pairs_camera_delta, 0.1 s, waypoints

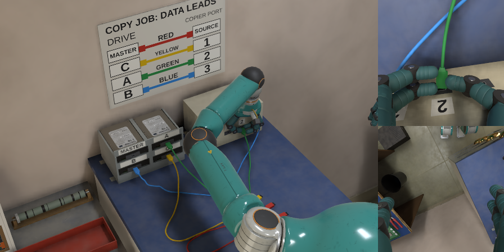R 552 -24 1535, 3 78 63, -100 5 -1, 126, tips 0 -75 146, 12 74 147, -12 74 147. L 180 19 1957, -5 69 72, -96 16 -23, 8, tips 0 14 129, 12 -11 130, -12 -11 130. Base. Camera 1290, -4 -78 -63

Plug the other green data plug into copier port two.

R: position x=-1 y=-1 z=+2 rotation rx=-0.1 ry=+0.0 rz=+0.0 | L: position x=+0 y=+2 z=+1 rotation rx=+1.0 ry=+1.0 rz=-1.3 grip=+3 thumb thumb_x=+0 thumb_y=+3 thumb_z=+0 index index_x=+0 index_y=-2 index_z=+0 middle middle_x=+0 middle_y=-2 middle_z=+0 | base forward=+0 left=+0 turn_left=+0.0
